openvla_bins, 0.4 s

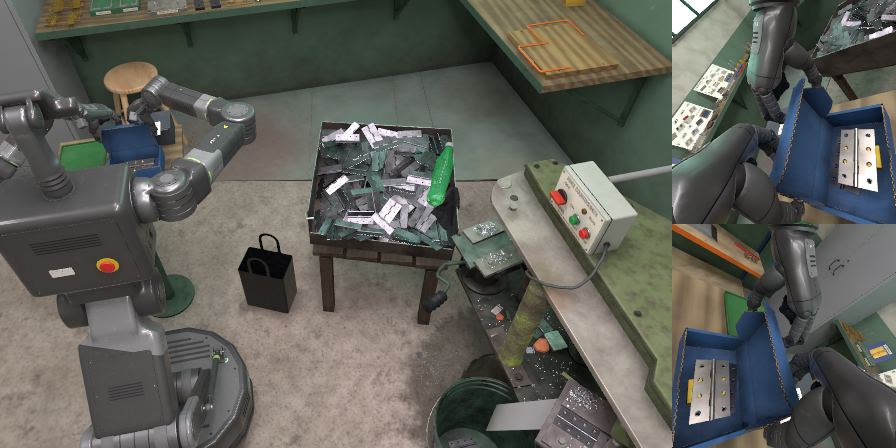R -634 -316 1724, 0 56 83, -89 -38 25, 53, tips 14 12 124, 23 80 125, 6 81 125, -10 40 66, -22 39 59. L -750 -298 1711, -1 55 83, -65 63 -43, 53, tips 14 -12 124, 24 -80 125, 6 -80 125, -10 -40 66, -22 -39 59. Base. Camera 2017, -2 -67 -74

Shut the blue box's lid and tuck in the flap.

130 140 122 164 122 133 135 129 129 128 128 128 128 128 128 128 128 128 128 128 128 128 131 140 123 163 122 131 136 128 128 128 128 128 128 128 128 128 128 128 128 128 128 128 128 128 128
